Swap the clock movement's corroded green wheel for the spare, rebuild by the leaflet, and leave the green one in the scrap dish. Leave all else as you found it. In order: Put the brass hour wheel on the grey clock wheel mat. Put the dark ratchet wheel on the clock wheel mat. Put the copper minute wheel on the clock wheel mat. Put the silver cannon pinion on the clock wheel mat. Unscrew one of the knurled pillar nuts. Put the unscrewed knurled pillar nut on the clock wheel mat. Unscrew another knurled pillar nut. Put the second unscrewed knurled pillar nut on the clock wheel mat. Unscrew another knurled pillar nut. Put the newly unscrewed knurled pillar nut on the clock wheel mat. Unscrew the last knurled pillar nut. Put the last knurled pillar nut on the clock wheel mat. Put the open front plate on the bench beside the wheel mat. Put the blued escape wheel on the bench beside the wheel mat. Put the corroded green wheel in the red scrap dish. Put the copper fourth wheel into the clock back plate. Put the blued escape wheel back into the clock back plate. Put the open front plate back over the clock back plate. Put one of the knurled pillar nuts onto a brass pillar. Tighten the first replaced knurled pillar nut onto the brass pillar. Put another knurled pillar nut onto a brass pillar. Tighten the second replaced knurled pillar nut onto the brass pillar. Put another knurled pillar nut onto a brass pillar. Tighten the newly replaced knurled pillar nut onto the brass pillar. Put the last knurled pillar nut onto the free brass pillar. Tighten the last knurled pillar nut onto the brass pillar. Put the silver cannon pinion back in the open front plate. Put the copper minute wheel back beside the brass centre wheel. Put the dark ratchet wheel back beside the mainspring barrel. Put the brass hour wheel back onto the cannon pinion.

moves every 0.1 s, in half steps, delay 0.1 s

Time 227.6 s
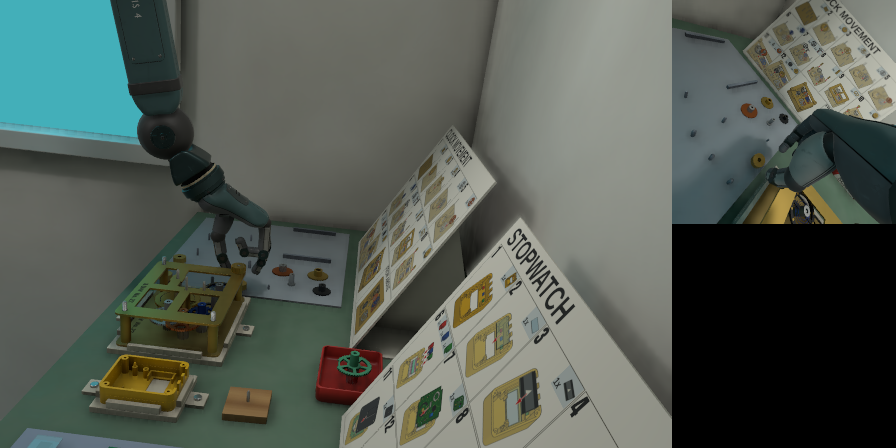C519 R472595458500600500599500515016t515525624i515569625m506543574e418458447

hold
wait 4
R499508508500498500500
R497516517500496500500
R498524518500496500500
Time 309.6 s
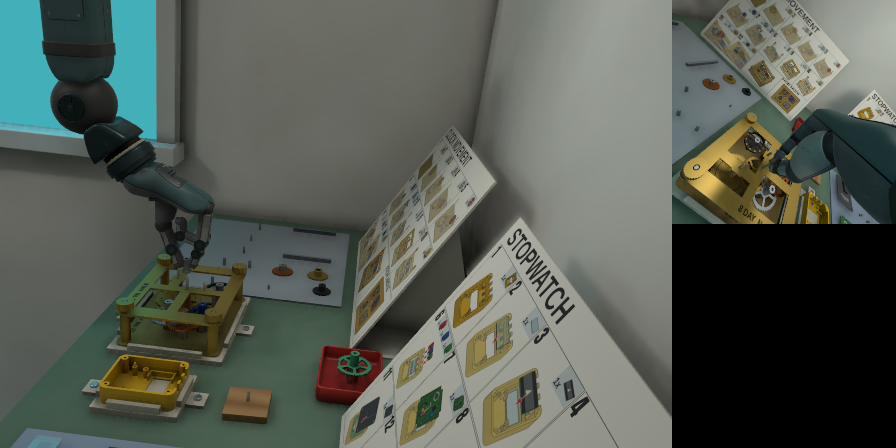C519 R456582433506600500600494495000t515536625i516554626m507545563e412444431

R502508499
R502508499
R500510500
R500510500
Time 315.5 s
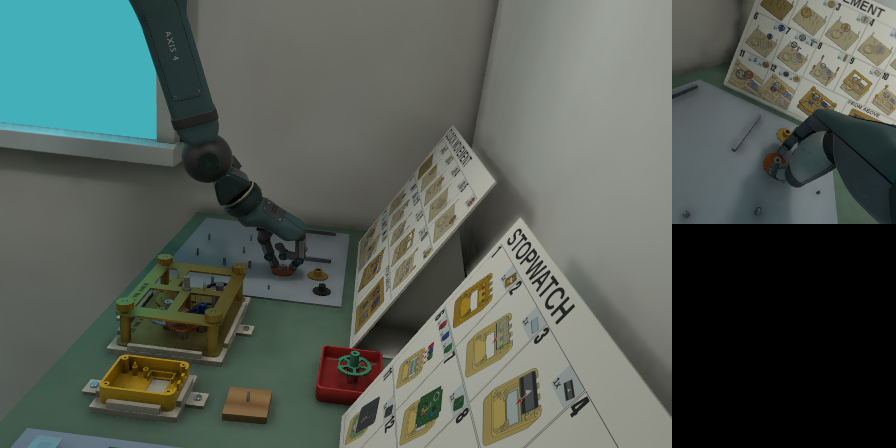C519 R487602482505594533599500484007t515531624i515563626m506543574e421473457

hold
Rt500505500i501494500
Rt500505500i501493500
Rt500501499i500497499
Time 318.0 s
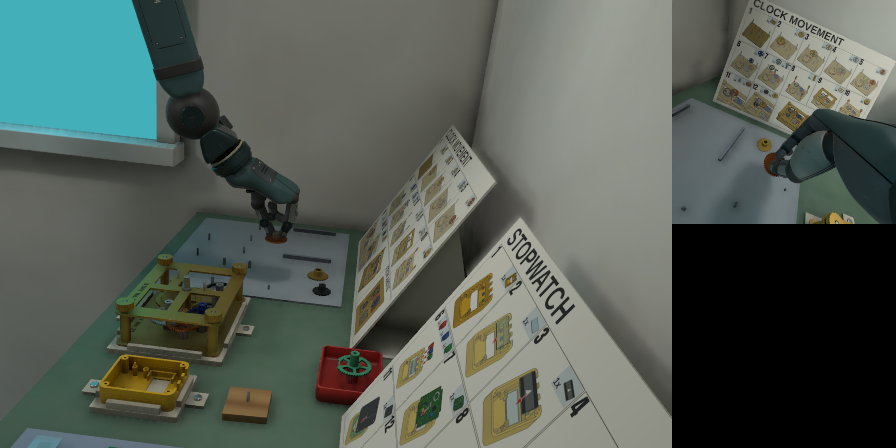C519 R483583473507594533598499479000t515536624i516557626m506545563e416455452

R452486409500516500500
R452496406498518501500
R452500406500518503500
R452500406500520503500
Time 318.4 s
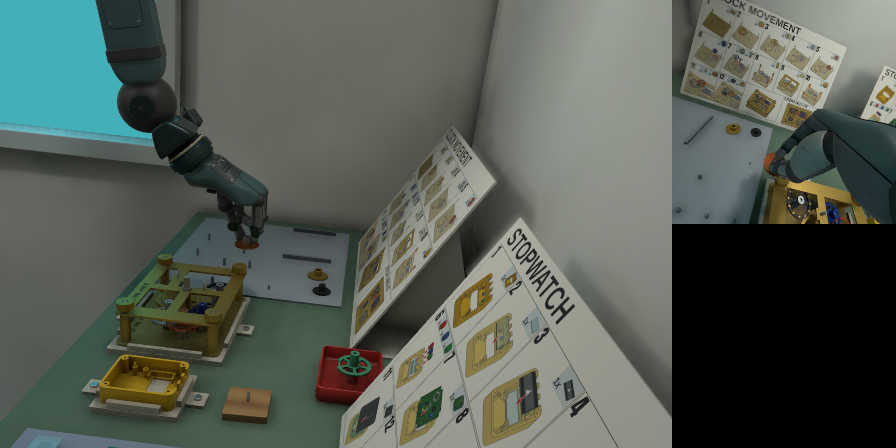C519 R472580453511594531594500467000t515536624i516557626m506545563e414447442

R456500411500520500500
R459504423500518500500
R471512447498512501500
R485518469498506501500
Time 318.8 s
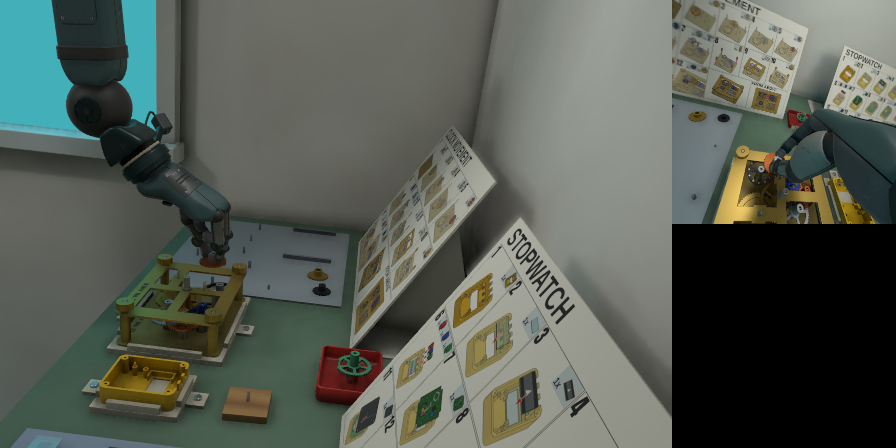C519 R463580436515594530589500454000t515536624i516557626m506545563e413445432

R494512485
hold
R500500497
hold
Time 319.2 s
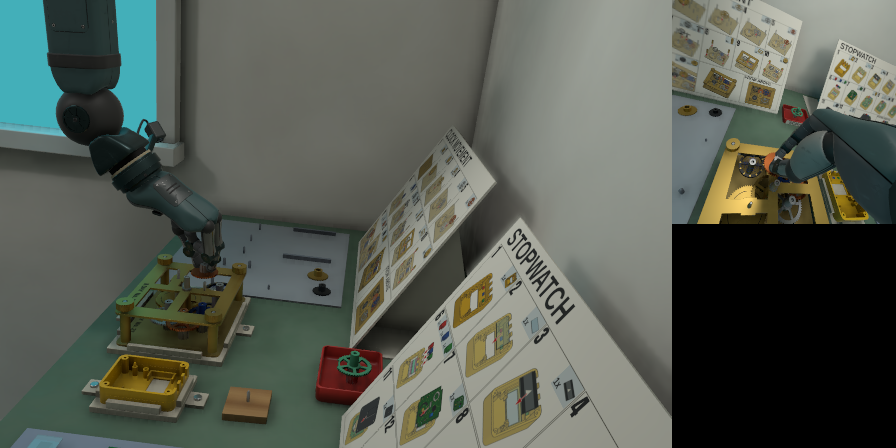C519 R462583433515594529588500453000t515536624i516557626m506545563e414447429

hold
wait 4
R500502500
R500506500
R500508500
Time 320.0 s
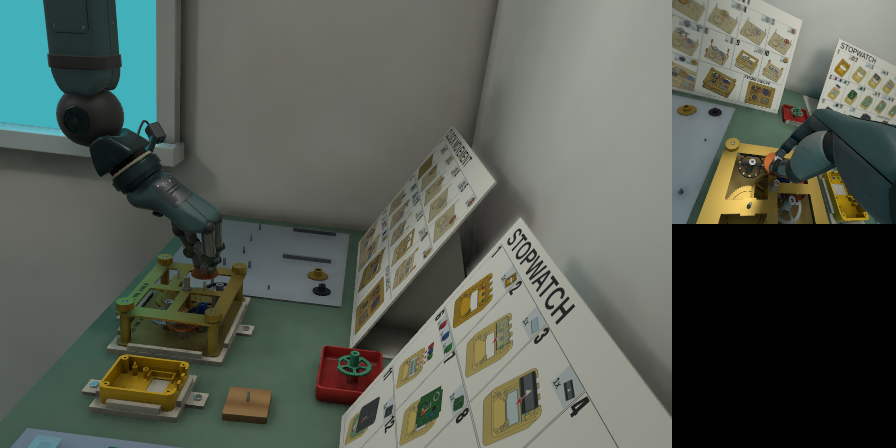C519 R462583433515594529588500453000t515536624i516557626m506545563e414447429

R500510500
R500510500
R500510500
R500510500
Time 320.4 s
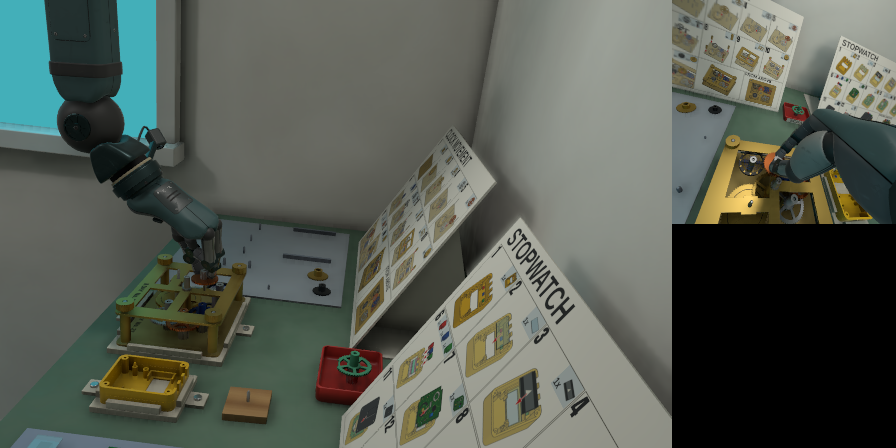C519 R462585433515594529588500453000t515536624i516557626m506545563e415449429

R500510500
R500508500
R500508500
R500510500
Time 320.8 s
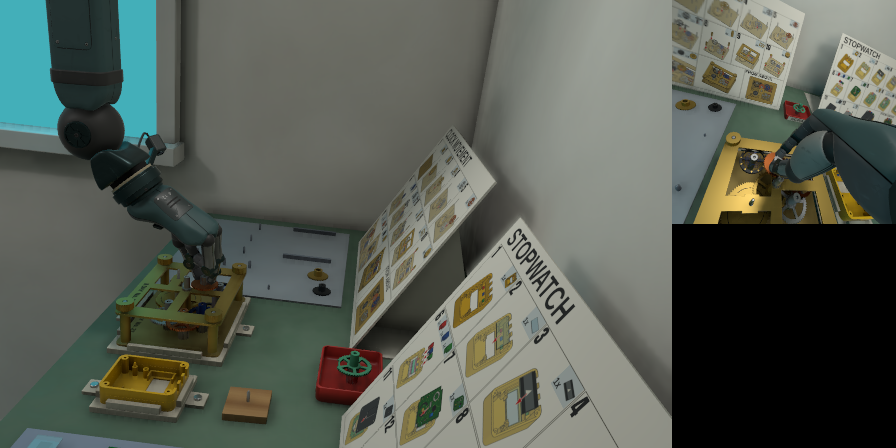C519 R462587433515594529588500453000t515536624i516557626m506545563e416451429

R499510498
R499506498t500504499i500496499
Rt500501500i500500501
R500502500t500498500i500502500
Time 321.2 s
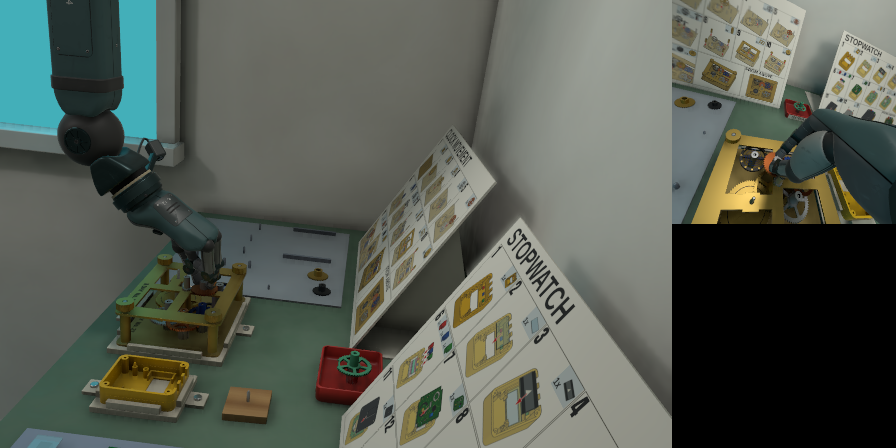C519 R462589433515594529588500453000t515536625i516557626m506545563e417453429

Rt500496500i500504499
R500500500t500494500i499506499m500500502
Ri499506499m500501504
Rt499495500i499503500m500500505
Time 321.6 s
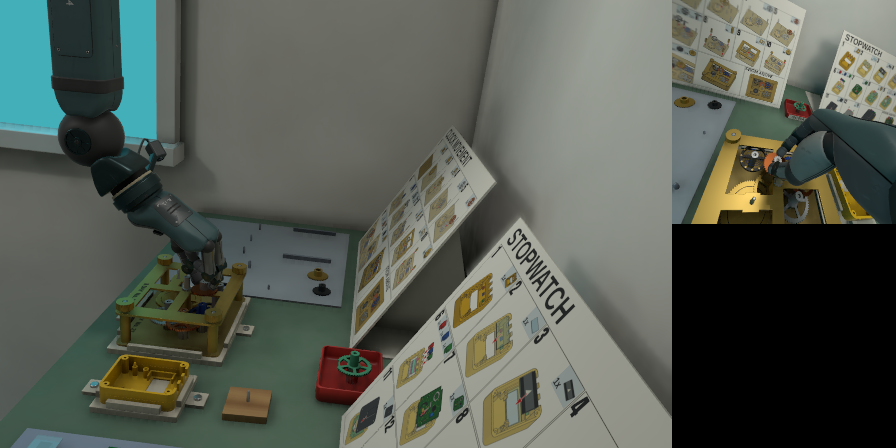C519 R462589433515594529588500453007t516532625i515562625m506545564e417453429

Rt499497499m500498508
Ri500499500m500498505
Rm500499504
Rm500500502
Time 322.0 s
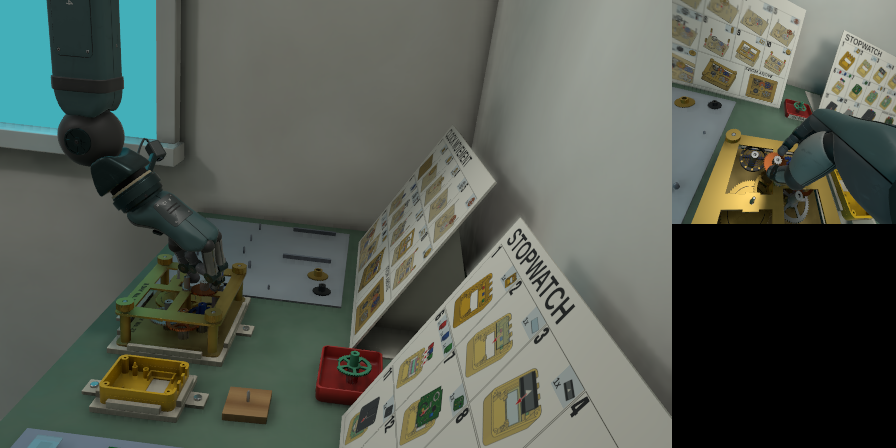C519 R462589433515594529588500453010t515528624i515563625m506543572e417453429

Rt499500500m500500502
Rt499501500m500500502
R500492500
R500480500t499501501
R506468505499496498500t500498501i500502500
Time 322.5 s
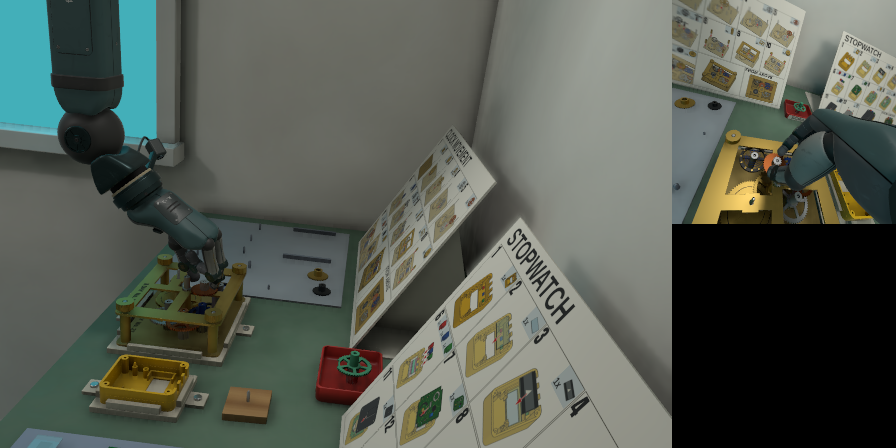C519 R462588433515594529588500453009t515529624i515563625m506543574e417452429

R522462516496490501500t500499500
R541470530492482503500i500502500
R559482541488474504500
R571492547485470503500
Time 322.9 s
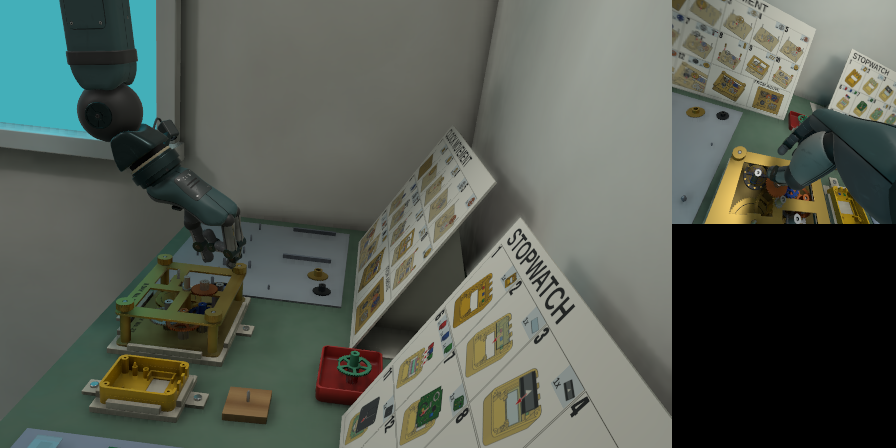C519 R467582436513595527591499459011t515528624i515564625m506543574e414447432

R573498551485470503500
R572498552485470503500
R572498552484470502500
R573498553484470502500
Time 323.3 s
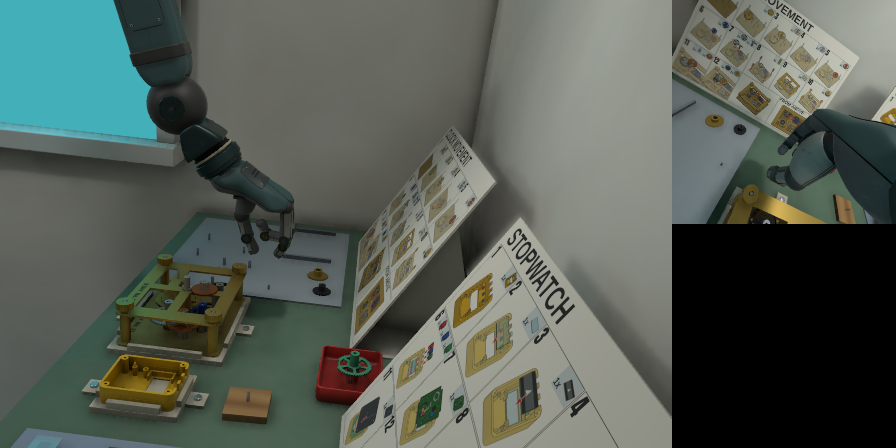C519 R484581448504599516599499484011t515528624i515565625m506543574e415450438

R570502553484470502500
R569510551486472501500
R565524549487474499500
R551538537490480500500
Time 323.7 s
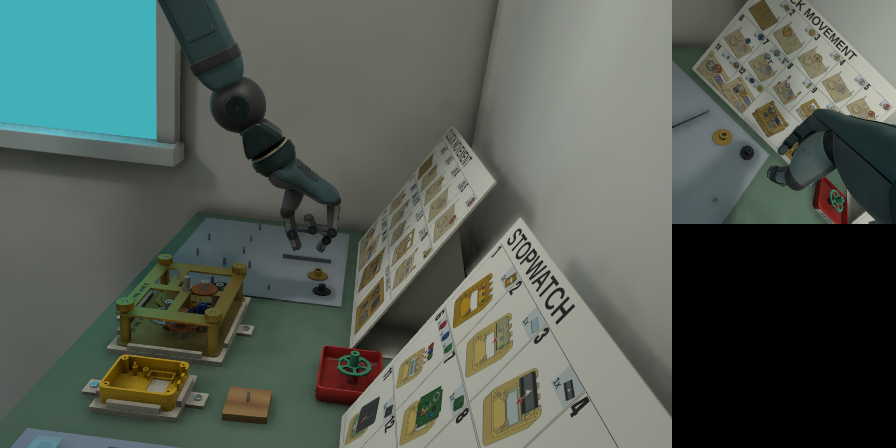C519 R499583459500600504600500506011t515528624i515565625m506543574e419458444

R531548522494488499500
R513546511
R502534503499498498500
R500518500
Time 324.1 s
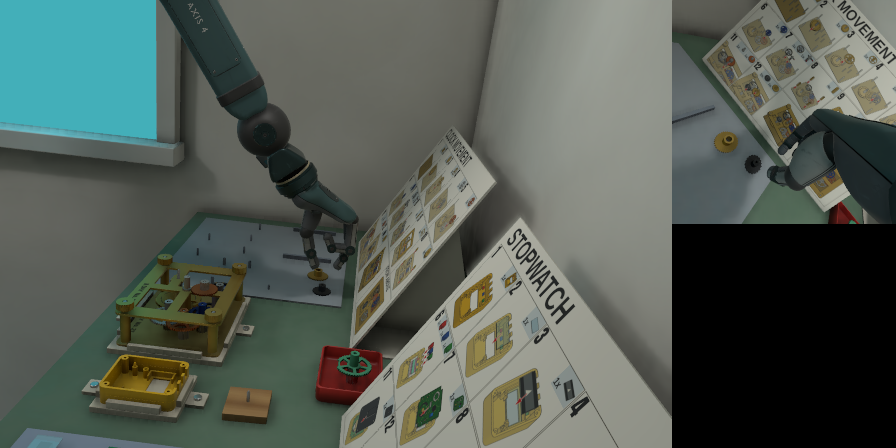C519 R505592463500600500599500514011t515528624i515565625m506543574e422470447

R500508500
hold
hold
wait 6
R499508508
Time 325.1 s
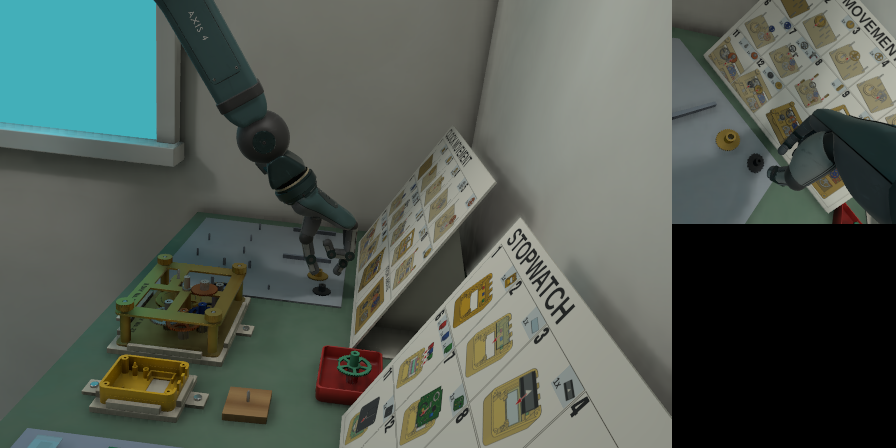C519 R505594463500600500599500515011t515528624i515565625m506543574e423472447

R496516515500498500500
R497526517
R498530514500498500500
R499530508
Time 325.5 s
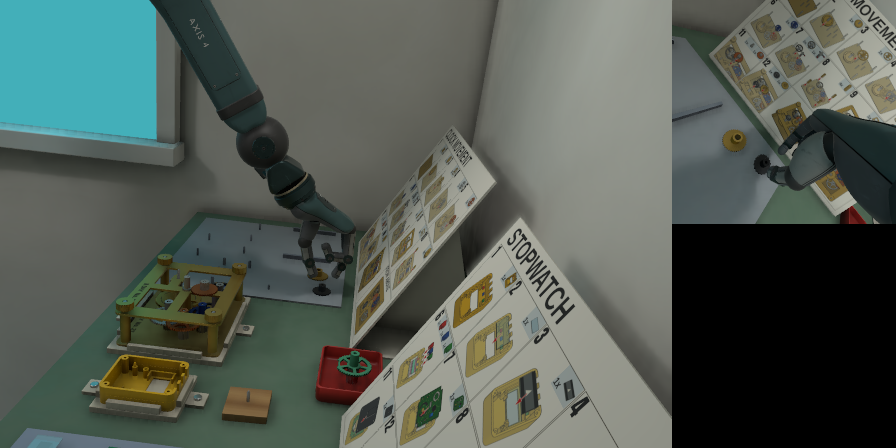C519 R505597465500600500599500516011t515528624i515565625m506543574e423475448

R500524503
R498514501
R500504500
hold
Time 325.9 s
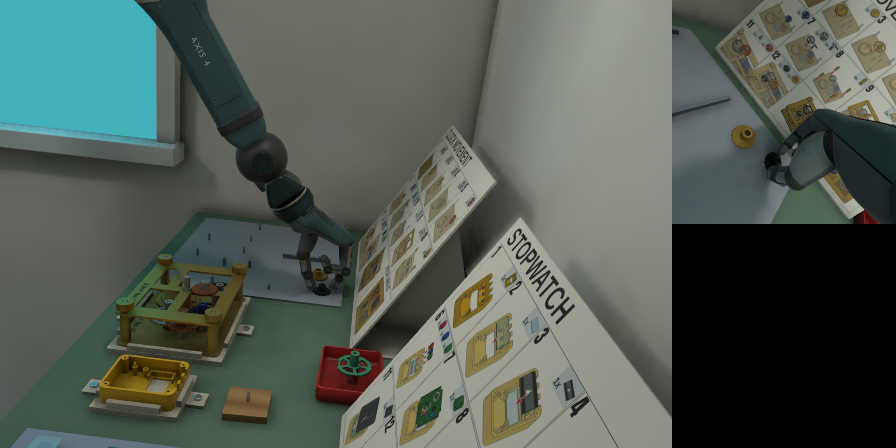C519 R505602467500600500599500516011t515528624i515565625m506543574e424480449

Rt500504500i500496500
hold
Rt500504500i500495500
Rt500504500i500495500
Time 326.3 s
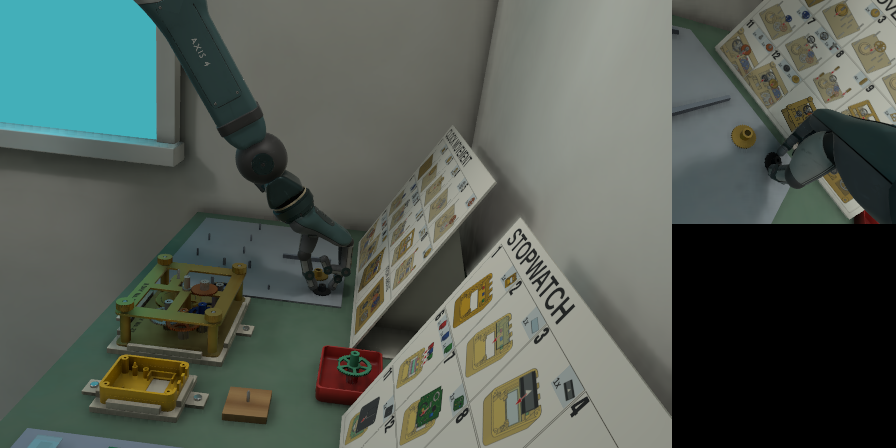C519 R505602467500600500599500516006t515531624i515562625m506543574e424480449

Ri500495500
Rt500503500i500495500
Rt500504500i500495500
Rt501502499i501496498
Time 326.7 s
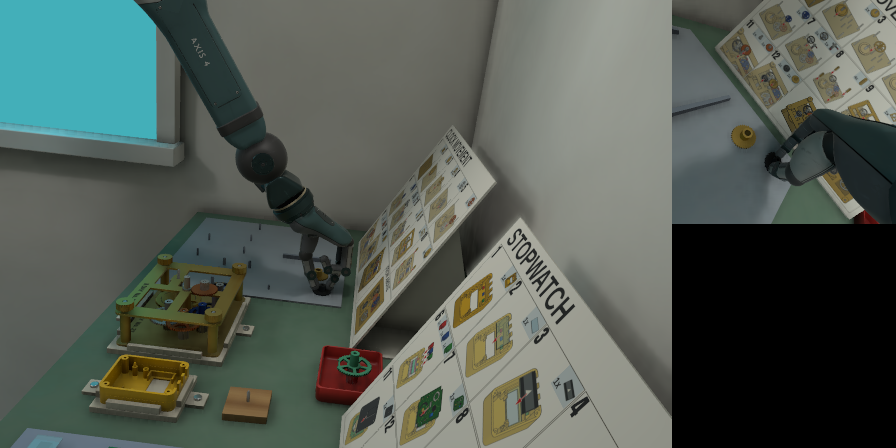C519 R505602467500600500599500516002t515534624i516558626m506543574e424480449

Rt501506498i501493497m500500497
Rt501507498i501493497
Rt500508498i501493498m500500497
Rm500500497
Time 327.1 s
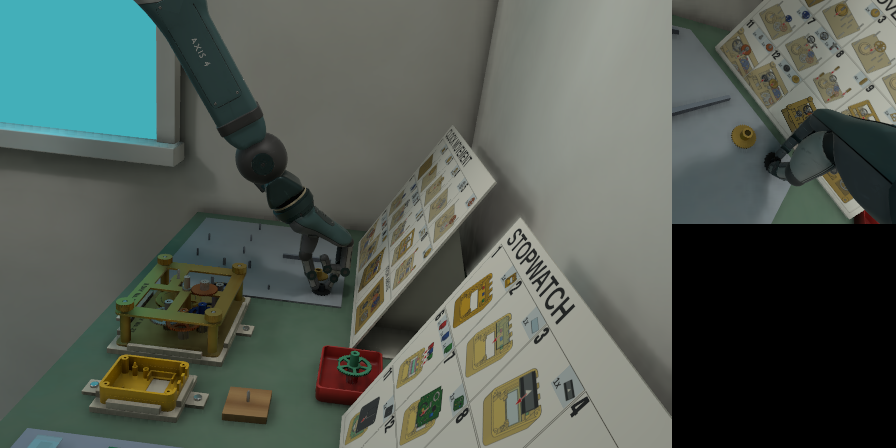C519 R505602467500600500599500516001t515534624i516556625m506544572e424480449

Rm500500497
Rt501507498m500500497
R500498500
R500488500m500500497
